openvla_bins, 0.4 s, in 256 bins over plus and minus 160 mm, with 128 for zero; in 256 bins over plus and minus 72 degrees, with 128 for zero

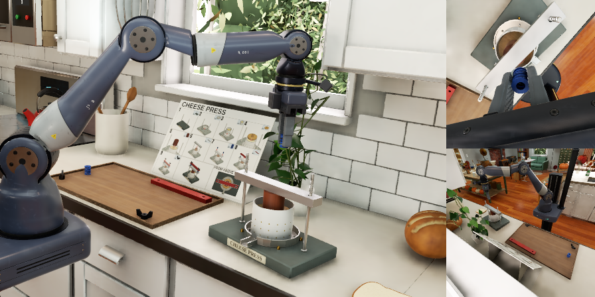R 147 -20 1160, -6 97 24, 22 25 -94, 21. Base. Camera 539, 7 -97 -24

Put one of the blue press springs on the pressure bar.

127 127 129 128 128 128 0 125 89 128
